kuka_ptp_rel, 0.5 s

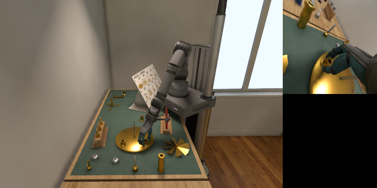R joints -52 41 -24 116 -3 -10 27, 471 219 834, 2 0 -100, 97 25 2, 27, tips 12 19 104, 21 59 106, 6 59 105. Torso joints 575. Base. Camera 831 808 1414, -46 -79 -40, -86 50 -1

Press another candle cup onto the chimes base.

PTP_REL {A1 -1.78, A2 -3.77, A3 -1.84, A4 1.31, A5 0.38, A6 2.79, A7 -0.45}
GRIP(32.3)
SET_middle({middle_x -1.0, middle_y -1.0, middle_z -0.1})
